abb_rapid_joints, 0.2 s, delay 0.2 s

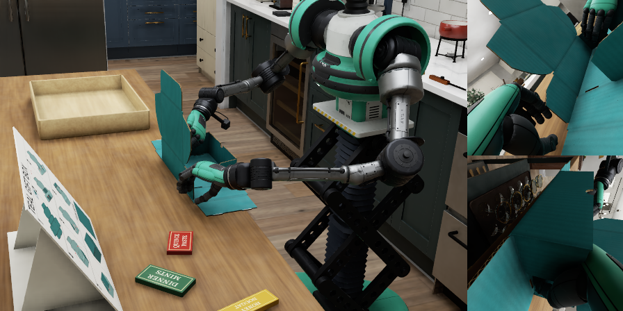R joints 19 42 -34 110 53 -37 -75, 522 -113 872, 77 0 -63, -1 100 -1, 0, tips 15 40 124, 21 52 126, 4 52 125, -12 50 121, -27 50 109. L joints 21 42 -21 89 102 -41 -73, 559 192 886, 42 -37 -83, -43 72 -54, 24, tips 15 -27 124, 21 -66 125, 4 -66 125, -12 -67 121, -28 -69 109. Torso joints 294. Base. Camera 930 1478 1552, -32 -87 -39, -94 34 2
T_ROB_R: MoveAbsJ [18.5,42.2,-33.8,109.6,52.5,-36.7,-75.4], vmax, fine, tool0;
T_ROB_R: g_MoveTo 0.0;
T_ROB_R: Set_thumb [15.3,40.1,123.8];
T_ROB_R: Set_index [20.9,52.0,126.0];
T_ROB_R: Set_middle [4.1,52.2,125.0];
T_ROB_R: Set_ring [-12.1,50.4,120.7];
T_ROB_R: Set_little [-27.4,50.1,109.1];
T_ROB_L: MoveAbsJ [20.6,42.2,-20.7,88.9,102.2,-41.4,-72.7], vmax, fine, tool0;
T_ROB_L: g_MoveTo 23.9;
T_ROB_L: Set_thumb [14.5,-27.3,124.1];
T_ROB_L: Set_index [21.2,-66.3,125.2];
T_ROB_L: Set_middle [4.0,-66.2,125.5];
T_ROB_L: Set_ring [-12.3,-66.9,121.3];
T_ROB_L: Set_little [-27.6,-69.2,109.1];
Set_torso [293.7];
Set_base [0.0,0.0,0.0];

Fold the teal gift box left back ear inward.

T_ROB_R: MoveAbsJ [18.2,42.2,-34.0,109.0,52.7,-35.5,-76.3], vmax, fine, tool0;
T_ROB_R: Set_thumb [17.4,70.7,108.3];
T_ROB_R: Set_index [18.7,27.3,113.1];
T_ROB_R: Set_middle [4.3,50.1,124.0];
T_ROB_R: Set_ring [-11.8,46.7,119.0];
T_ROB_R: Set_little [-26.7,49.2,108.8];
T_ROB_L: MoveAbsJ [11.3,48.2,-25.3,106.9,74.1,-23.9,-53.1], vmax, fine, tool0;
T_ROB_L: g_MoveTo 24.0;
T_ROB_L: Set_thumb [14.6,-27.1,124.1];
T_ROB_L: Set_index [21.4,-66.3,125.4];
T_ROB_L: Set_little [-27.6,-69.1,109.0];
Set_base [0.0,0.1,0.0];
